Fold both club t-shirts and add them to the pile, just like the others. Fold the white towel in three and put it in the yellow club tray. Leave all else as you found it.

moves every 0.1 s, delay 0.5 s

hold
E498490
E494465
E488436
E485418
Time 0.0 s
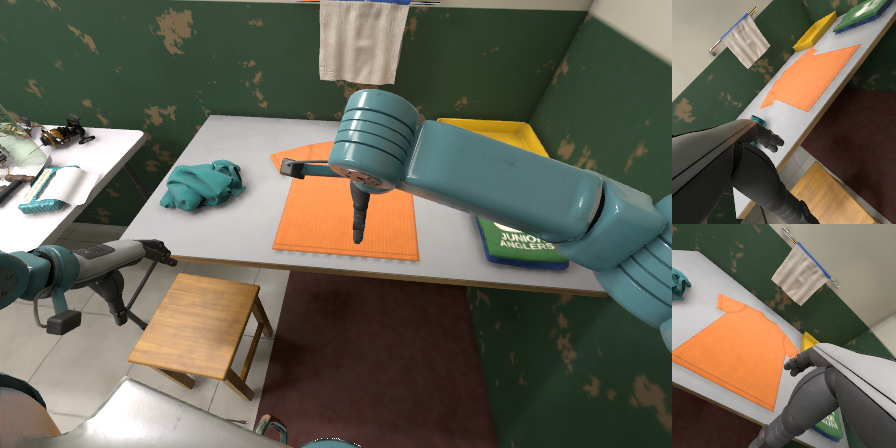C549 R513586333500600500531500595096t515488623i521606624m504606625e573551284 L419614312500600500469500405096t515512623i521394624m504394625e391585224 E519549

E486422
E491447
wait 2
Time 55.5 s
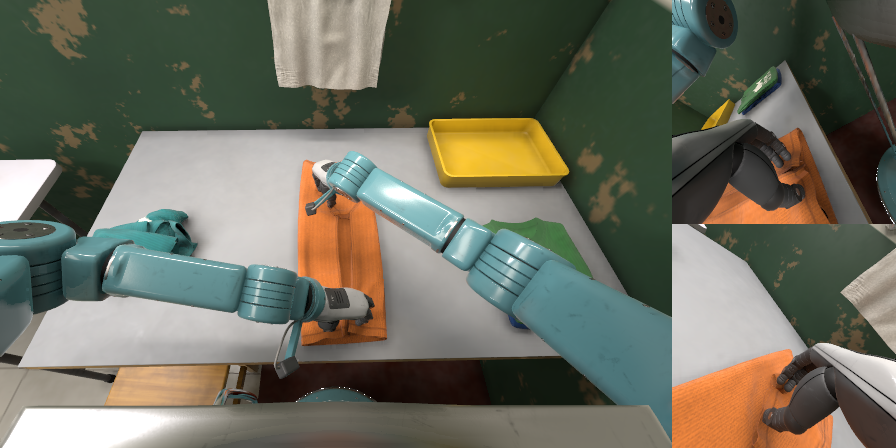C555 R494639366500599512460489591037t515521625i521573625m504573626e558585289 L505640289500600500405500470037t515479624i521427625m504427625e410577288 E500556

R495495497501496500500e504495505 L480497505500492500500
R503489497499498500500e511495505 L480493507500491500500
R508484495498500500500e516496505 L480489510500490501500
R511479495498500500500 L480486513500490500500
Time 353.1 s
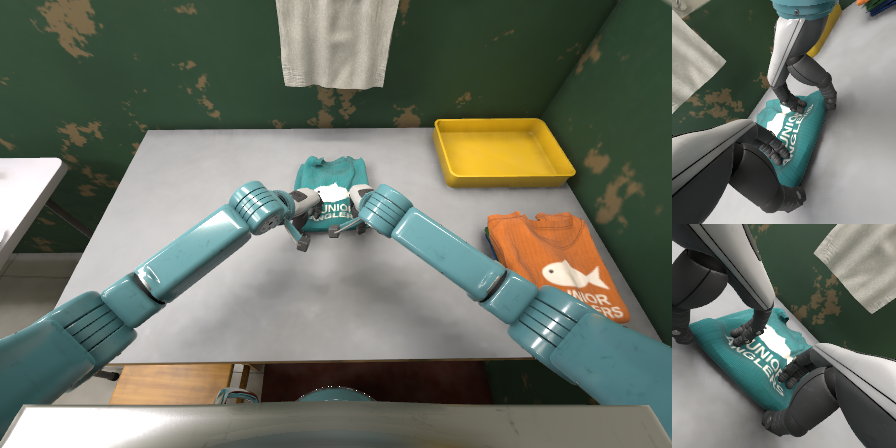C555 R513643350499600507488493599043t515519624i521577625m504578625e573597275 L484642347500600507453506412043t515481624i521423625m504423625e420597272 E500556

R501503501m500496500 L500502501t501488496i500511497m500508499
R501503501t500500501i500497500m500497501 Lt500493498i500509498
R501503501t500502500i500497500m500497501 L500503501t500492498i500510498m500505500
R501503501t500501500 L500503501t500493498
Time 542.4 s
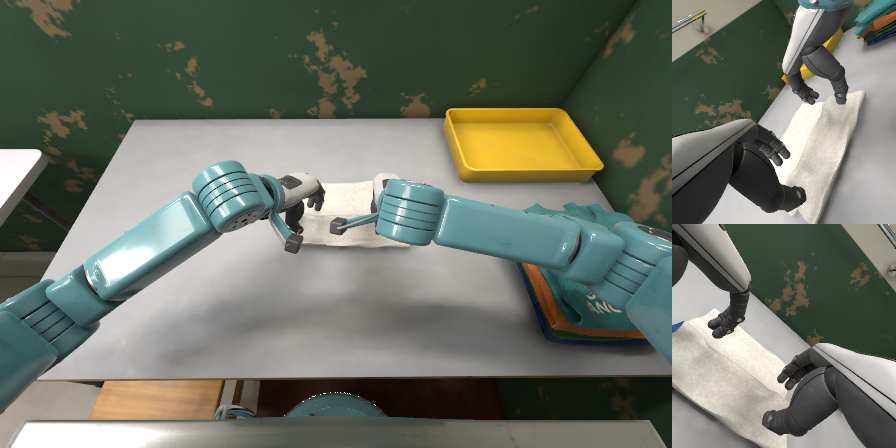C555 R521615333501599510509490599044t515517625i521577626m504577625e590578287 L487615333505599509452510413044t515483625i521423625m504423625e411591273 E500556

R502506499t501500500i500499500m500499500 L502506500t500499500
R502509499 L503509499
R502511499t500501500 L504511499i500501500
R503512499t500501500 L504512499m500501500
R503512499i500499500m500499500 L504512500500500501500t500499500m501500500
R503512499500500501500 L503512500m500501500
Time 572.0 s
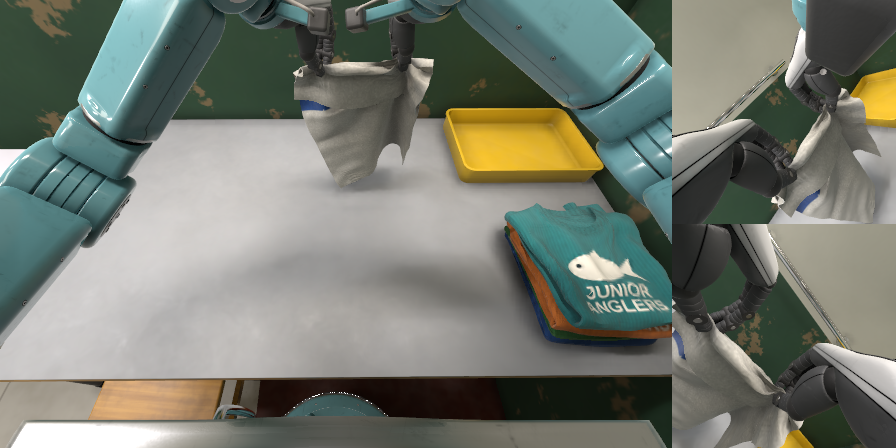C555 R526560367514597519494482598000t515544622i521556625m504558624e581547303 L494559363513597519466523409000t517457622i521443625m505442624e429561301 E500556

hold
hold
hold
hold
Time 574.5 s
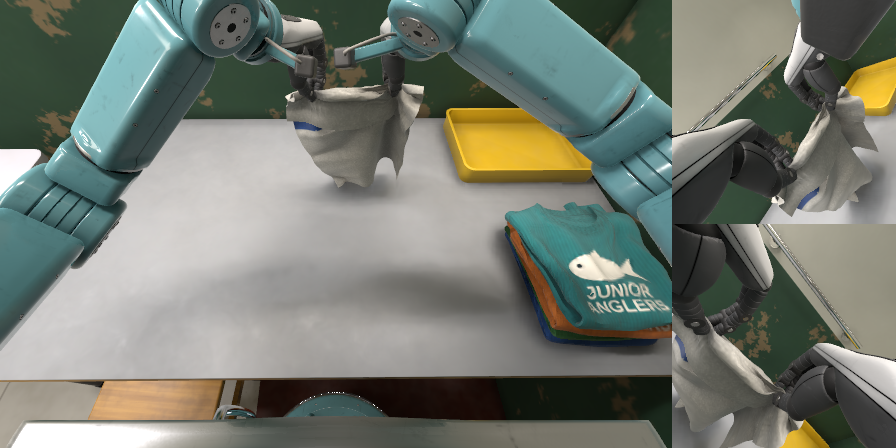C556 R523567359511597520497480598000t515544622i521556625m504558624e582551302 L491567356510597520464522409000t517457622i521443625m505442624e424567298 E500556

R498516487497500502500 L497516488497500502500
R498516487497501502500 L497516488
R497516486497500501500 L498516489497500501500
R497517486497500501500 L498516489497501502500
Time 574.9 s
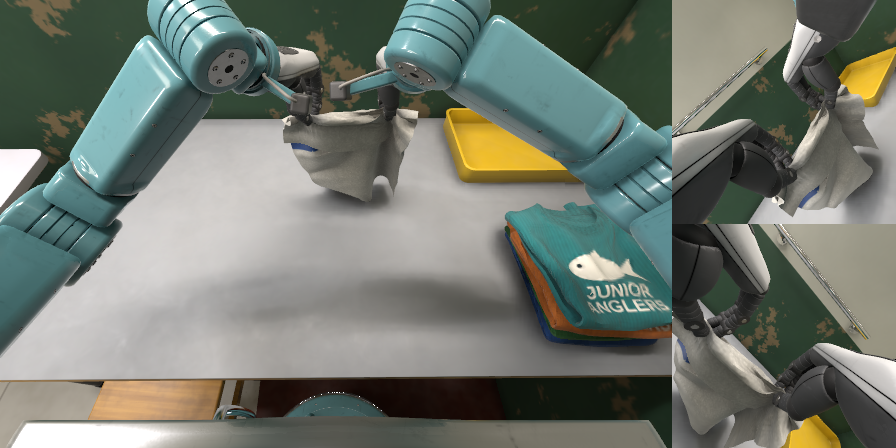C556 R521574352508598518498483598000t515543622i521556625m504558624e584558300 L489574350508598517463519409000t517457622i521443625m505442624e421572294 E500556

R498517488497500502500 L497517489497500502500
R497517488496500502500 L497517489497500502500
R496517488496499501500e502506496 L497517489496500501500
R496517488496499501500 L496517489496499501500
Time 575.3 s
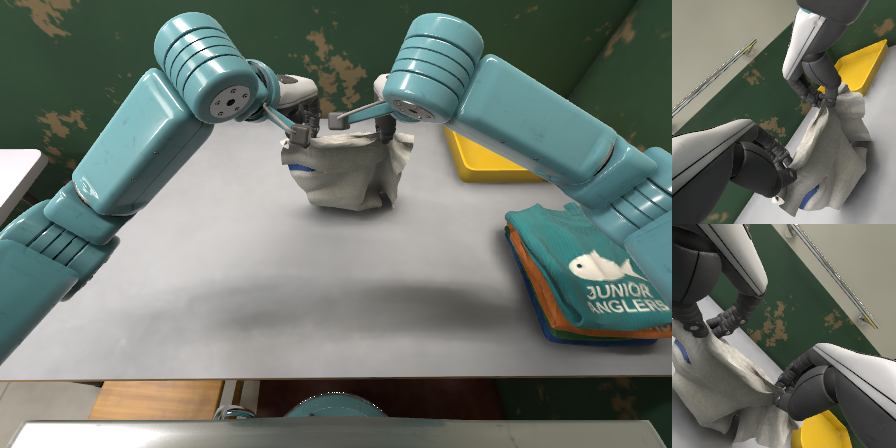C555 R520580347506599514499486599000t515543622i521556625m504558624e584561298 L488580345506599514463515409000t517457622i521443625m505442624e420575291 E500556

R497517489497500502500 L496517489496499502500
R496518489496500502500 L496517490496500502500
R496517489496499501500 L497517490496500501500
R496517488496499501500 L497517489496499501500
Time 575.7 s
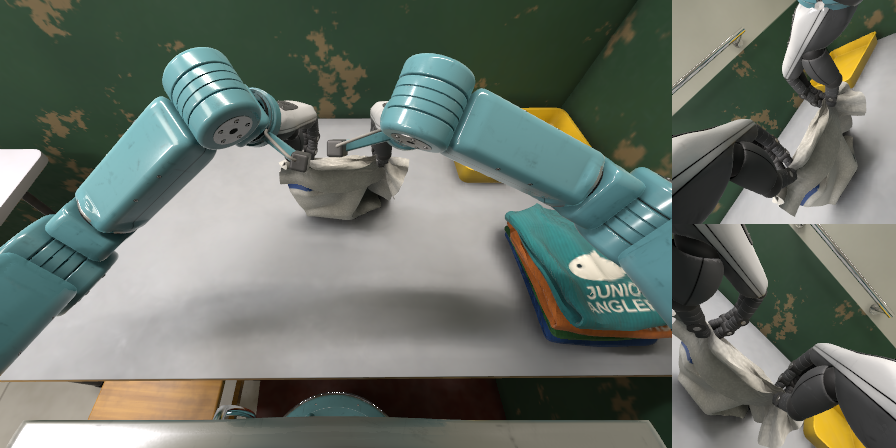C555 R519588341503600509499491600000t515543622i521556625m504558624e585566296 L487588340504599509462510408000t517457622i521443625m505442624e418579289 E500556

R497516487496500501500 L497517488496499501500e494504493
R498516486496500501500 L497516487496499501500
R497515484496499501500 L497515484496499501500
R497515482496499500500 L497515482495500501500
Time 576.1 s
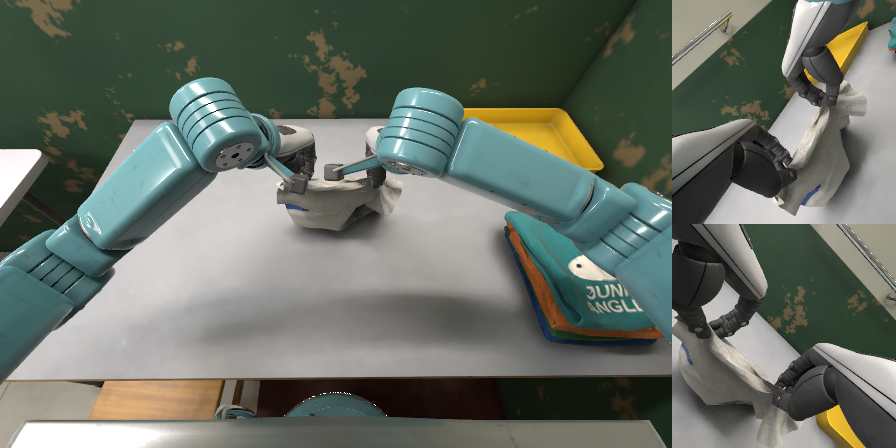C555 R517596336501600504499496600000t515543622i521556625m504558624e585570294 L485595336501600504463504407000t517457622i521443625m505442624e416582285 E500556

R497515482495499500500 L497514482495500500500
R497515484495499500500 L497514484495499500500
R498515488495499500500 L498516488495499500500
R499516493496499500500 L499516493496499500500
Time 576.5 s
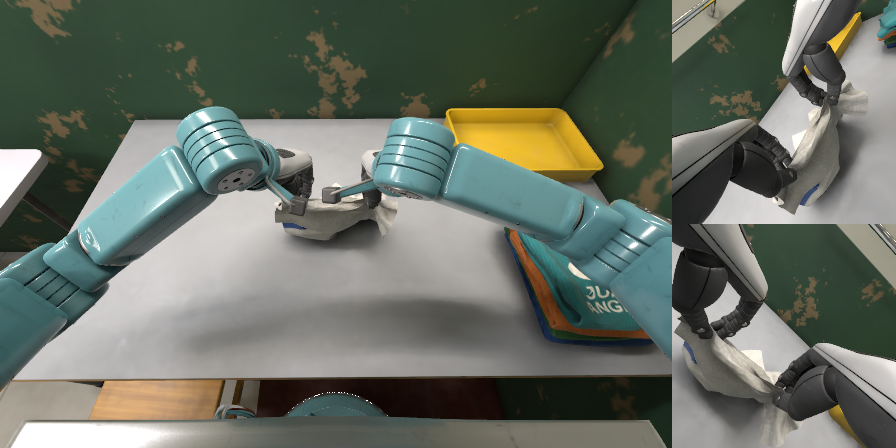C556 R516603329500600497497503600000t515544622i521556625m504558624e586575291 L484603329500600497464497407000t517457622i521443625m505442624e414585281 E500556

R500518500496500500500 L499518500496500500500
R500520506497500500500e501503498 L499520505497500500500
R500519509498500500500e501502499 L500520508498500500500
R500517511499500500500e500502499 L500518510
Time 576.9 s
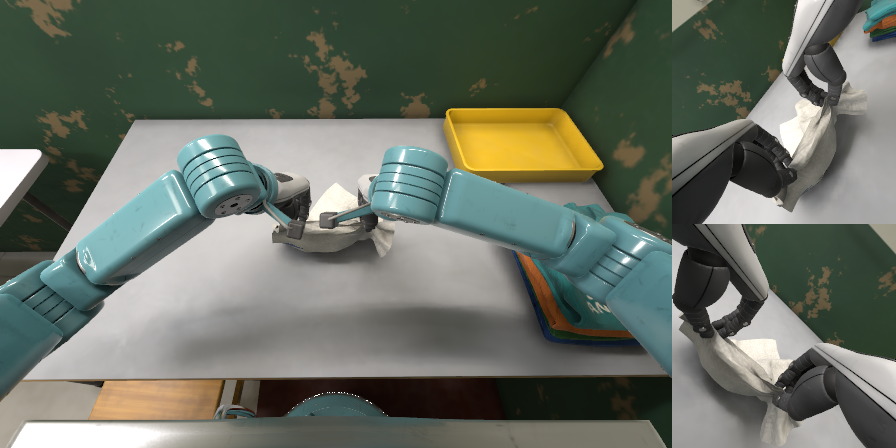C555 R514610322500600490496510599000t515544622i521556625m504558624e585579288 L483610322500599490465490407000t517457622i521443625m505442624e412588277 E500556

R500515511 L500515512
R500513511 L500512512500500500500
R500510510 L500509510
R500507509 L500507508
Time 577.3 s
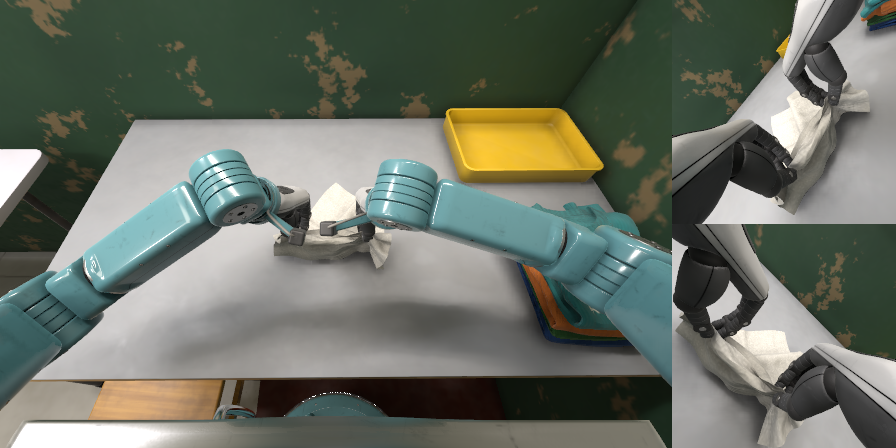C555 R514617323500599486496514599000t515544622i521556625m504558624e585580287 L482617322500599485465486407000t517457622i521443625m505442624e412589275 E500556

R500504506 L500505506
R500502503 L500502504
R500501502
L500500501
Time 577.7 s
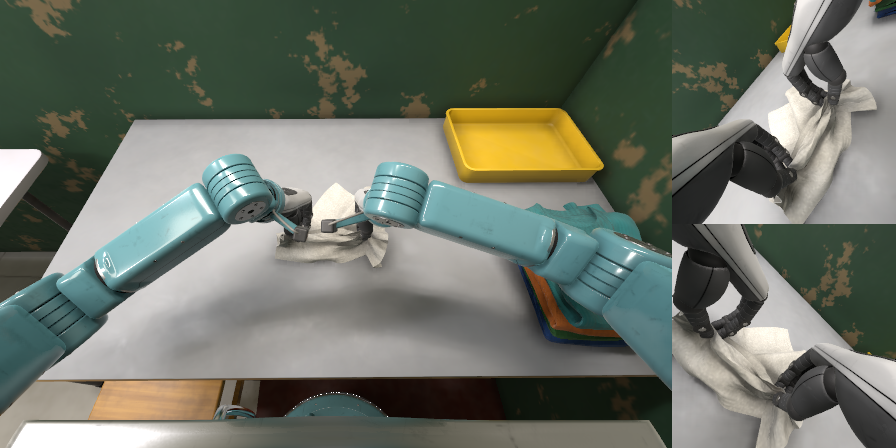C555 R514623328500599485496515599000t515544622i521556625m504558624e585581287 L482623327500599485465486407000t517457622i521443625m505442624e413590275 E500556

R500500500
hold
hold
hold
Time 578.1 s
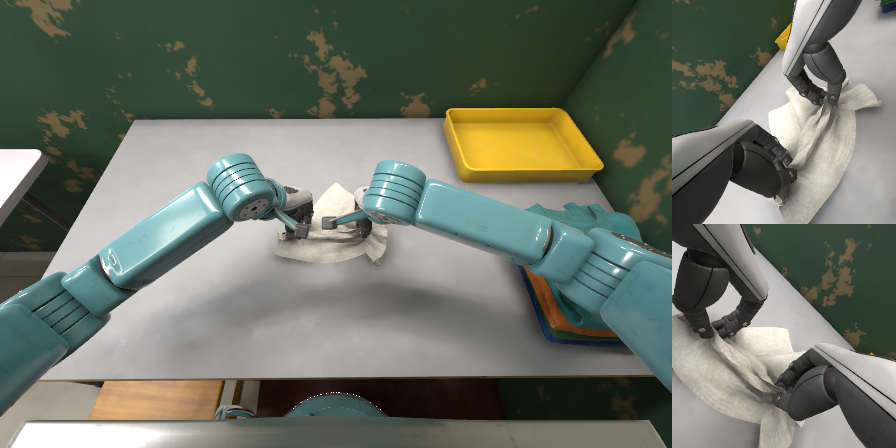C555 R514625330500599485496515599000t515544622i521556625m504558624e584581287 L482624329500599485465486407000t517457622i521443625m505442624e414590275 E500556

hold
Lt501482492i499514494
Rt503514494i499488495m500495498 Lt501487495i499511496m500504499
R500499500t501500500i500497499m500500501 Lt500489496i499510497m500503499
Rt501491502i500503500m500502501 L500499500t500494498i499507498m500502500
R500499500t501489502i500504500m500503501 Lt499502500i500501499m499499500
Rt500489502i500505501 L500499500t499508501i500497500m499498500
Rt500495501i500503501 Lt499509502i500496501m500498501
Rt500499500 Li500496501m500498501
Rt500498500i500502500m500503500 Lt499506501i500496501m500497501
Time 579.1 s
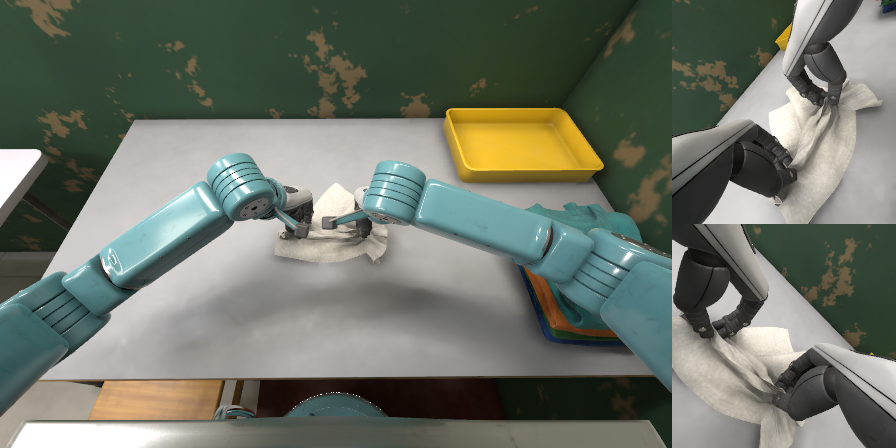C555 R514625330500599485496515599000t515543622i521557625m504558624e584581287 L482624330500599485465486407000t517458623i521443625m505442624e414590275 E500556

R500499500i500502500 Lt500504500i500496500m500497500
L500499500i500497500
hold
Rt500498500i500502500m500502500 Lt500501500i500499500m500498500
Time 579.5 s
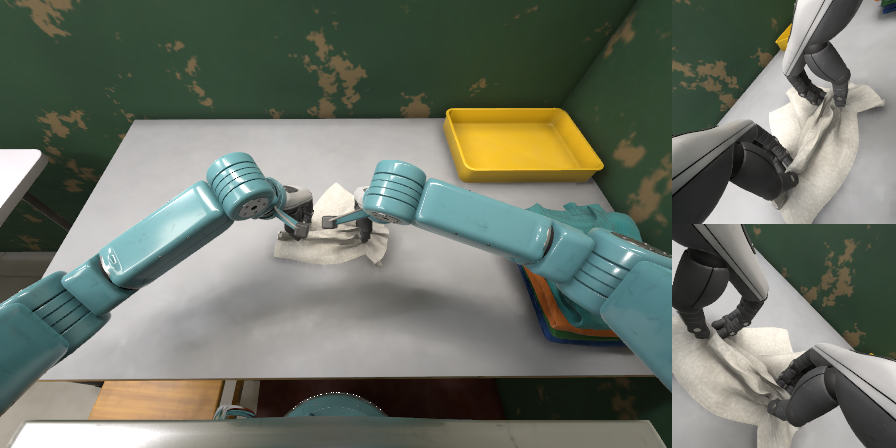C555 R514624330500599485496515599015t515532625i521561626m504561625e584581287 L482624329500599485465486407010t515465624i521440625m504440625e414590276 E500556

Rt500497500i500504500m500503500 Lt500503500i500497500m500496500
R500499500t500497500 L500499500
Lm500498500
hold
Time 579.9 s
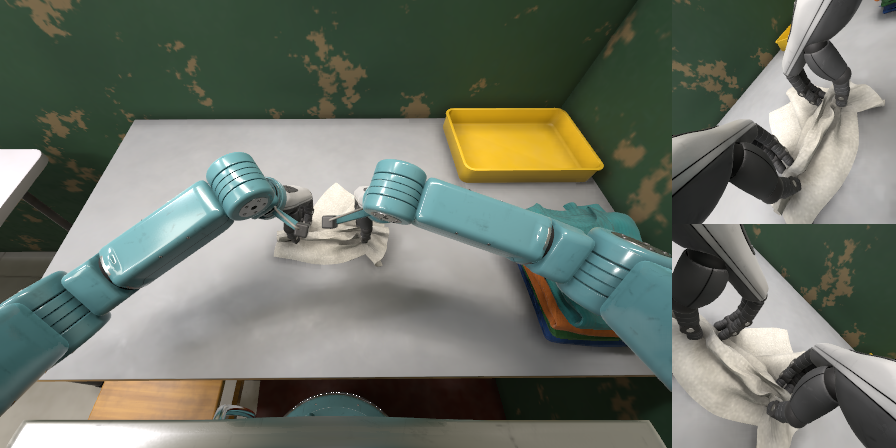C555 R514624330500599485496515599018t515530624i521563626m504564625e584581287 L482624329500599485465486407018t515470624i521437626m504437625e414590276 E500556

hold
Rt500498500i500502500m500502500 Lt500502500i500498500m500498500
Rt500497500i500503500m500503500 Lt500503500i500497500m500497500
Lt500503500
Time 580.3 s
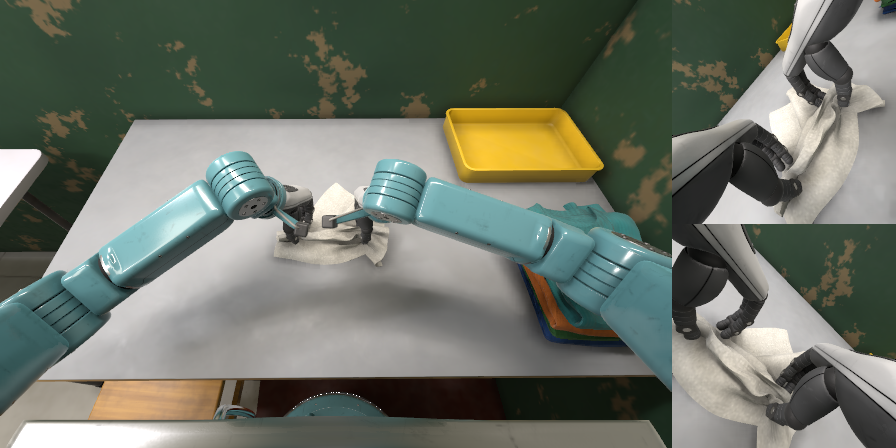C555 R514624330500599485496515599024t515527625i521567626m504566625e584581287 L482624329500599485465486407024t515472624i521434626m504433625e414590276 E500556

hold
R500499500t500498500i500501500m500502500 Lt500502500i500498500m500498500
Rt500496500i500503500m500504500 L500499500t500504500i500496500m500497500
R500499500 Lm500497500
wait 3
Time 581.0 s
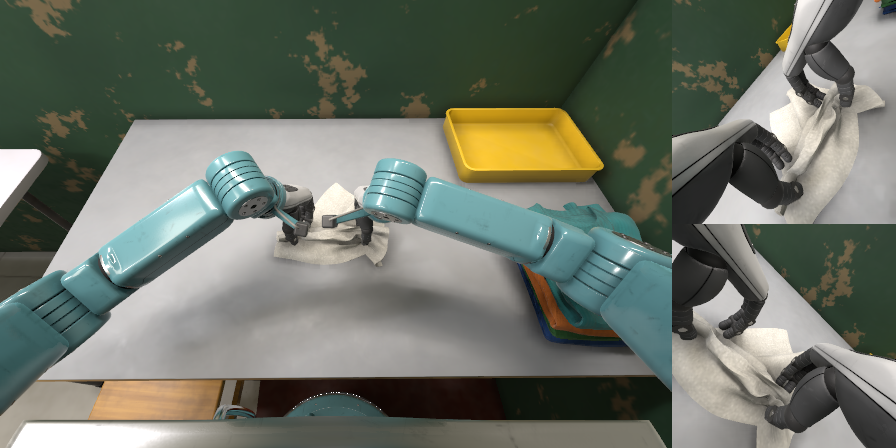C555 R514624330500599485496515599031t515524624i521570626m504570625e584581287 L482624329500599485465486407030t515476624i521431626m504430625e414590276 E500556

Rt501498500i500502500m500502500 Lt500502500i500498500m500498500
Rt501497500i500503500m500503500 L500499500t500503500i500497500m500497500
R500499500
Rt500498500
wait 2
L500499500
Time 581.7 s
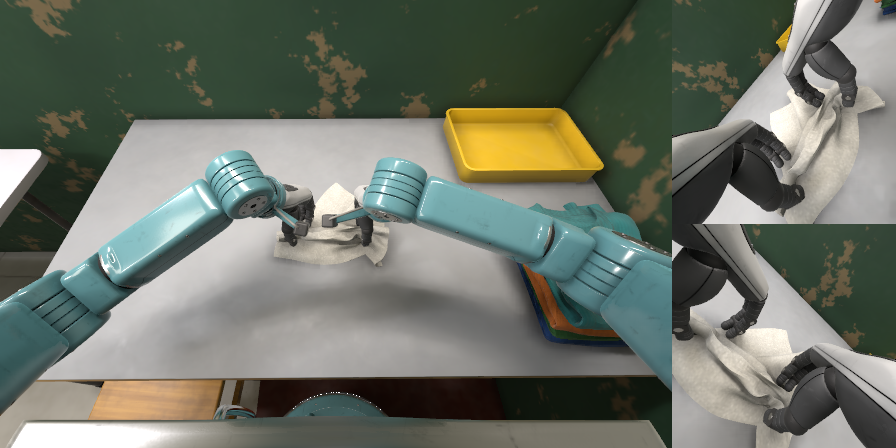C555 R514623330500599485496515599038t515520624i521573626m504574625e584581287 L482623330500599485465486407038t515480624i521426626m504427625e414590276 E500556

R500494500e496504493 L500494500e503498497
R500485500e490504484 L500485500e507493492
R500478499e487500480 L500478499e510487490
R500475499e486496481 L500475499e510484491
R500476500e485494483 L500476500e509484492
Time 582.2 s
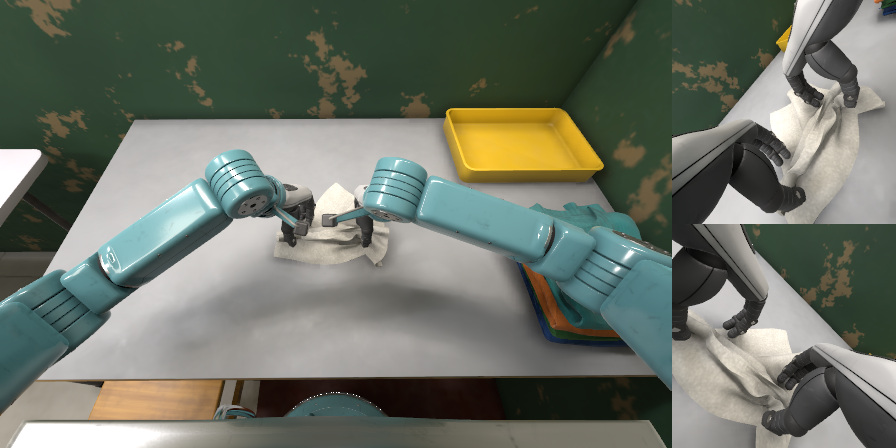C555 R514623330500599485496515599043t515518624i522576626m504576625e584581287 L482623330500599485465486407043t515482624i521424626m504424626e414590276 E500556

R500479501e485494483 L500479501e509484492
R500486500e485494482 L500486500e508485490
Re487500484 Le507493491
hold
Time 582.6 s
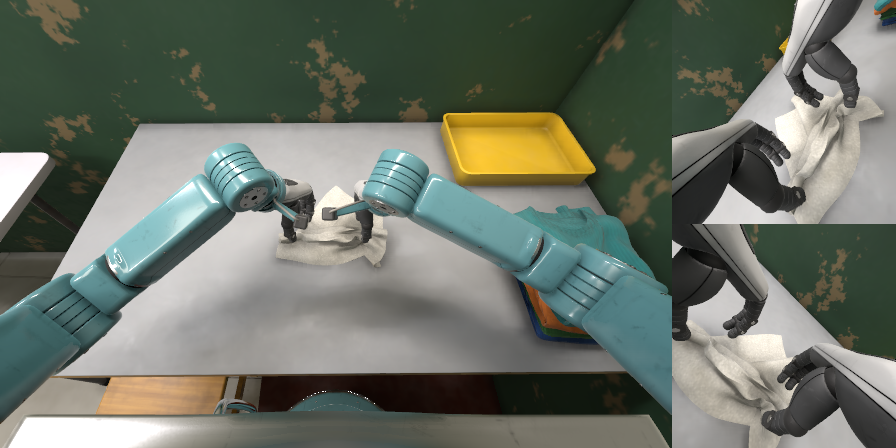C555 R514622332500599485496515599043t515518624i522576626m504576625e581587285 L482622332500599485465486407043t515482624i521424626m504424626e416593276 E500556

hold
hold
hold
R501500498501501500500 L499500498
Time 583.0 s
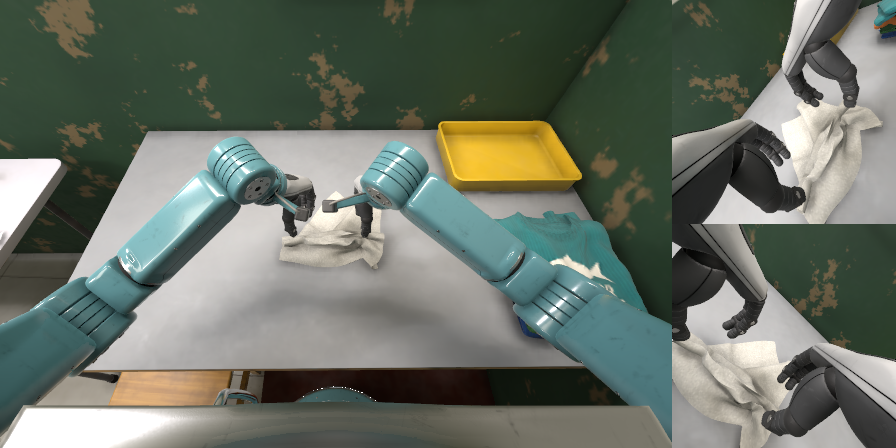C555 R514623336500599485496515599044t515518624i522576626m504576625e573594279 L482623335500599485465486407043t515482624i521424626m504424626e421595275 E500556

R502502496501502500500 L498502496501499500500
R503504492502504500500 L496505492502499500500
R504505489503506499500 L494506488503499500500
R505506488503506499500 L493508487504499500500
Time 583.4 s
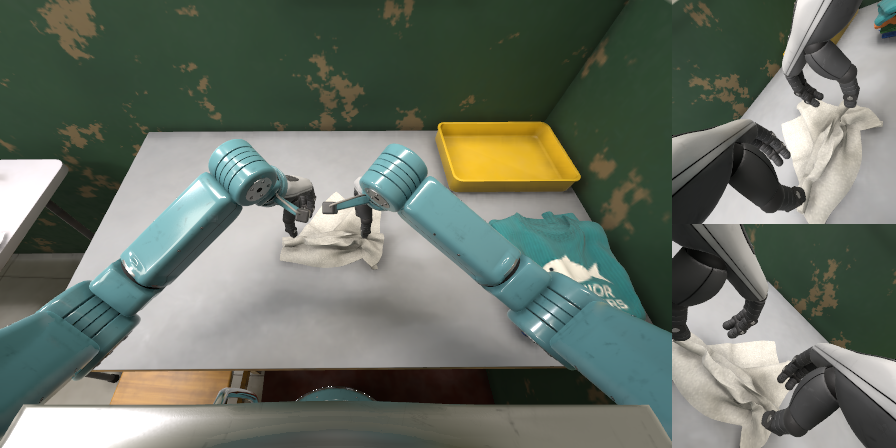C556 R514624335500599485496515599044t515518624i522576626m504576625e573595278 L482623335500599485465486407043t515482624i521424626m504424626e421595274 E500556

R505508488503506499500 L493510488504499500500
R504508489504507499500 L494511488504499500500
R504509490504507499500 L494510489504499500500
R504509491504507500500 L494511490504499500500
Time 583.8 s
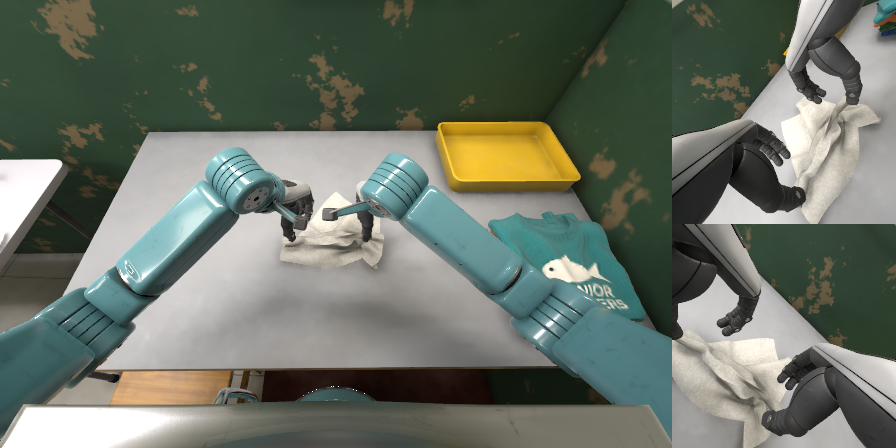C556 R515625333499599488500512599044t515518624i522576626m504576625e574596276 L481625333500599487466488407043t515482624i521424626m504424626e420596272 E500556

R504509491504507500500m500499500 L494512491503499500500i500501500
R503510492503506499500 L495512491503499499500
R502511493503506499500 L496513492504498499500
R502512494503506499500 L496515492504498500500
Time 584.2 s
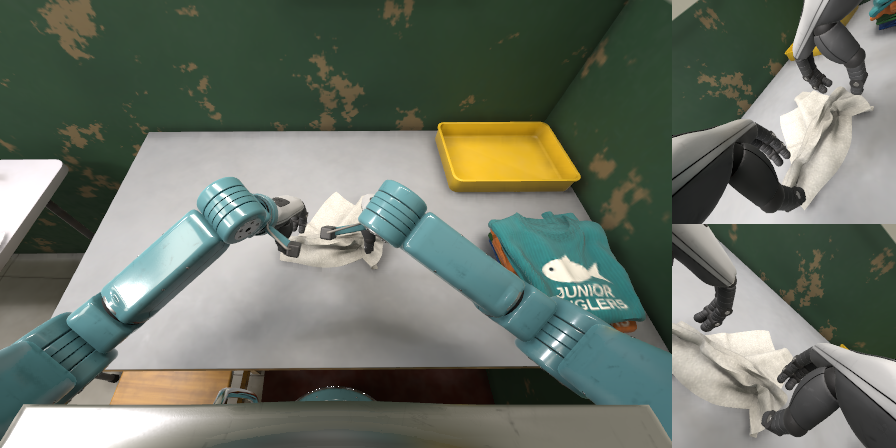C555 R517628328500600493510507599044t515518624i522576626m504576625e575599271 L478629328500600493468494406043t515482624i521424626m504424626e415599265 E500556

R502512494503506499500 L496516493503499500500
R501512496503505500500 L497514495503499500500
R501512497503504500500 L498512498
R501511498 L501509505501500500500
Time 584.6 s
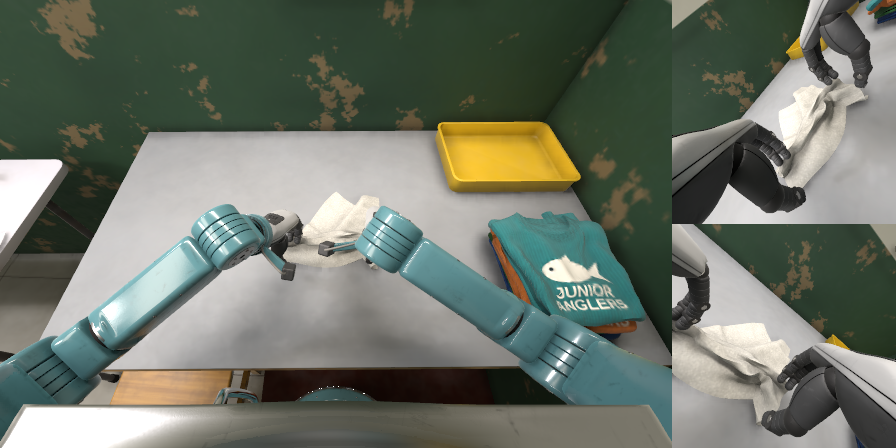C555 R519632325500600498520501598043t515518624i522576626m504576625e576602266 L476634324501600498469499405043t515482624i521424626m504424626e412600258 E500556

R500510500 L503506511501500500500
R500507501 L504503511
R500504500 L503501508
L501500505
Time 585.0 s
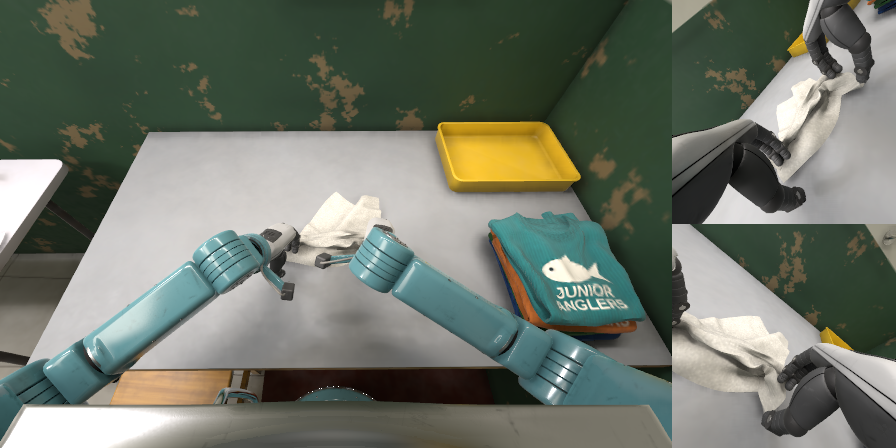C555 R520637323500600503528497596043t515518624i522576626m504575625e575604262 L475640322501600503471503404043t515482624i521425626m504424626e410602252 E500556

R500501500 L500500502
hold
hold
hold
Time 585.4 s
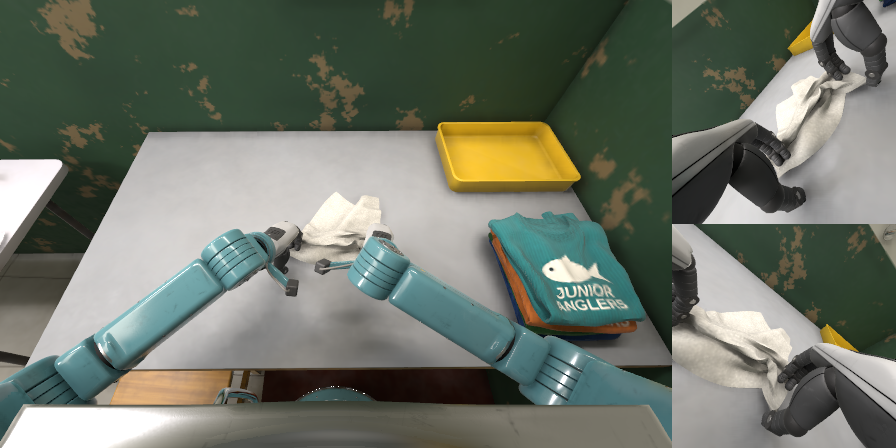C556 R520641323501600504529496596043t515518624i522576626m504575625e575605260 L476643326501600504471504404043t515482624i521425626m504424625e412602253 E500556

R500501500 L500501500
R500503500 L500503500
R500504500 L500503500
R500504500 L500503500
R500504500 L500503500
R500504500 L500503499
